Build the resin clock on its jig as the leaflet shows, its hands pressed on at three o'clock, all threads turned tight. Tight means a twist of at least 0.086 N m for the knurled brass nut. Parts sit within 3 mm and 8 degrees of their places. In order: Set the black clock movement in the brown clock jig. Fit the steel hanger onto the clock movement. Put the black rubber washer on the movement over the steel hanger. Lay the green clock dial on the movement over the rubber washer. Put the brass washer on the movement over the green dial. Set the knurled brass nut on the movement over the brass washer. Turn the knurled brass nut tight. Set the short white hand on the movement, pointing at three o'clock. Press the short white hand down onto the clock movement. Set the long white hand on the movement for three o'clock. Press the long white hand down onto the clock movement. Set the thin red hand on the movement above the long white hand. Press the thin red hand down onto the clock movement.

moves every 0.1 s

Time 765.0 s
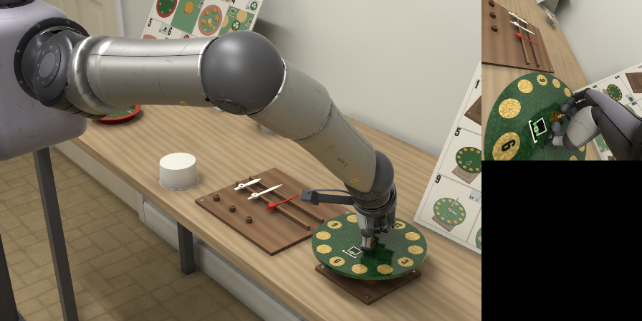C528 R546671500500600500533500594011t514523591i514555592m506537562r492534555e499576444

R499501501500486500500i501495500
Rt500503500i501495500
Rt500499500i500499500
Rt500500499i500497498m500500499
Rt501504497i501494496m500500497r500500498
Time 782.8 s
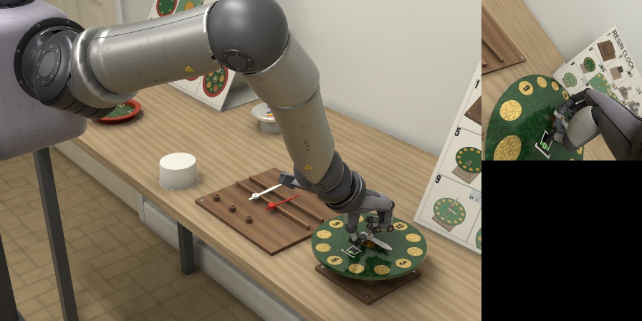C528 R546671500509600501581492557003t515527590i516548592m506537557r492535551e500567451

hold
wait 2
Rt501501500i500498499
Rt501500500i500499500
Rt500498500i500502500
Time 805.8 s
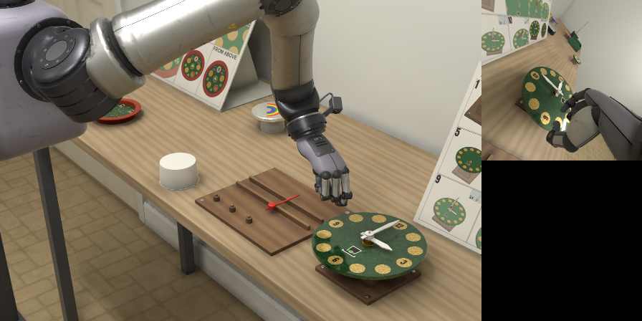C528 R530662519502600497547496412011t515523591i514556592m505536562r492534555e508563491

R450515565501490501500
R453520561501491501500
R457524556501491501500
R465527545501492501500
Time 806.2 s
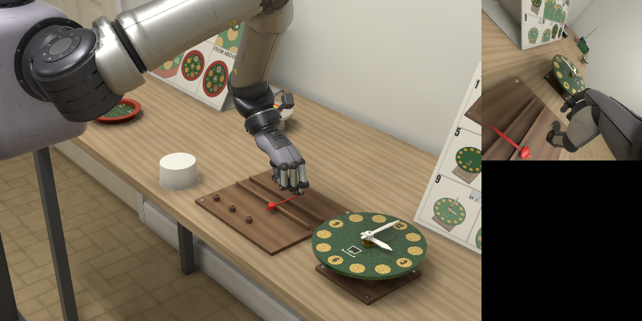C528 R514669538501600498556497417011t515523591i514556592m505536562r492534555e506568510

R473527534501494500500
R483524521501496500500
R490519511501497500500
R496512505
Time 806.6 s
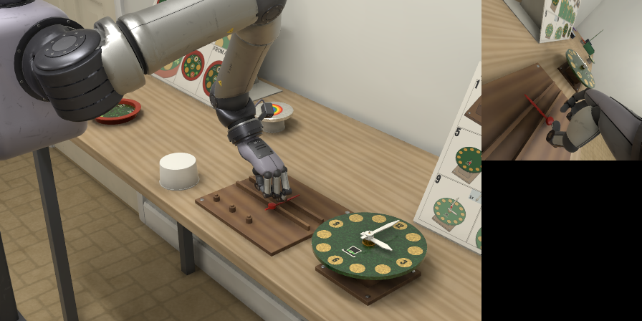C528 R508677545501600498560498420011t515523591i514556592m505536562r492534555e504575520

hold
hold
hold
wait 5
R499503500
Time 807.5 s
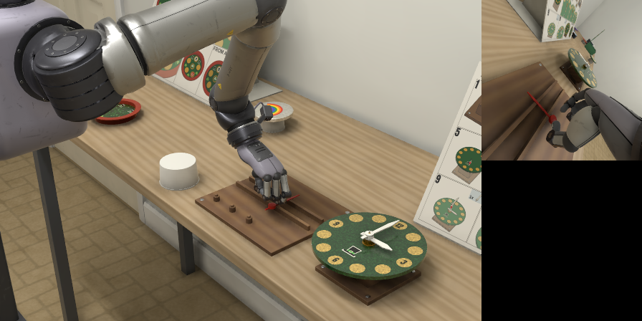C528 R508678545501600499561498421011t515523591i514556592m505536562r492534555e504576520

R500507500
R500510500
R499510500
R499508500
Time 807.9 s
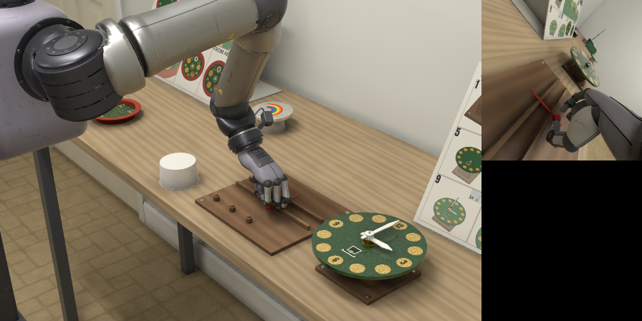C528 R508681545501600499561498421011t515523591i514556592m505536562r492534555e504579521

R499506500
hold
hold
hold
Rt500504500i501495500
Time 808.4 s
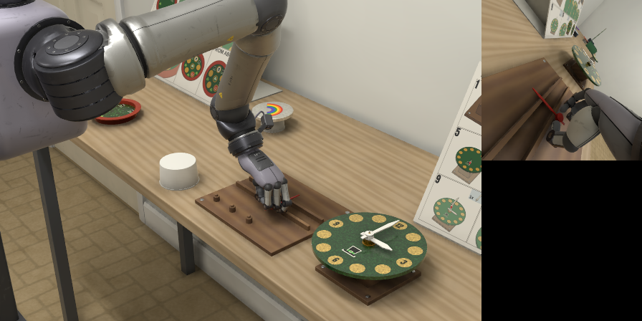C528 R509683545501600499561498421011t515523591i514556592m505536562r492534555e504580522

Rt500505500
Ri501494500
Ri500494500
Rt500499500i500498500
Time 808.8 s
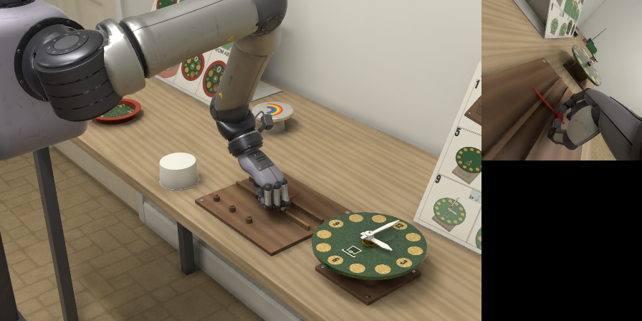C528 R508683545501600499561498421004t515527591i515550593m505536562r492534555e504580522

Rt500500499i500498498m500500499r500500499
Rt500501498m500500498r500500497
Rt501504498i501496498m500500497
Rm500500497
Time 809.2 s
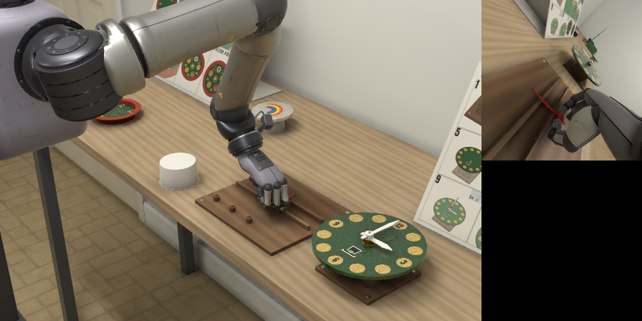C528 R508683545501600499561498421004t514526590i515549591m505536560r492534553e504580522

Rr500500498
Rt500502499m500500498
hold
hold
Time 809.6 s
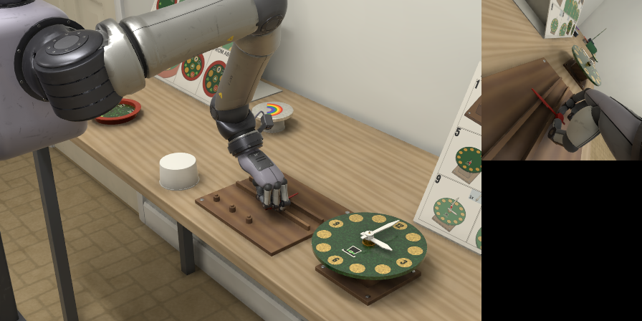C528 R508683545501600499561498421004t515526590i516549592m505536557r492534551e504580522

R499494500t500502500i500498499
R499488500t500501500
R501478498500494500500
R504471495499486500500m500500501r500500501
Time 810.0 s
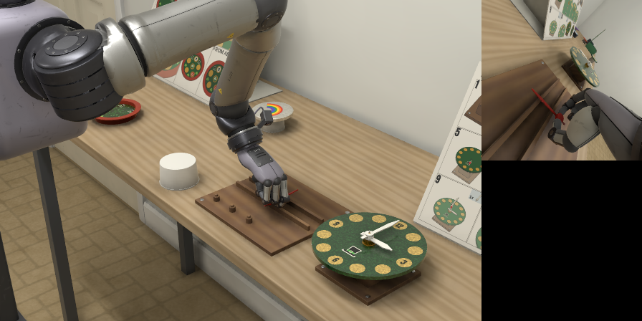C528 R509680545501600499562498421004t515526590i515549591m505536557r492534551e504577521

R510466486499473500500i500499500
R516465478499462500500
R523468469499452500500m500500501
R526472464499447500500r500500501
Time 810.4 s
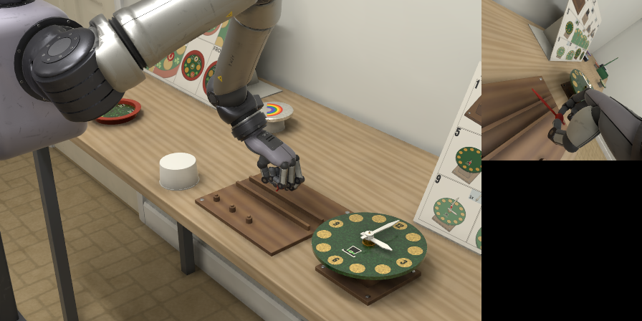C528 R514669539502600499587498450005t515526590i515549592m505536558r492534552e504564511

R528478461499445500500m500500501
R528483460499444499500t500501500
R529488460499444499500e492482421
R529491460499444499500e488491417
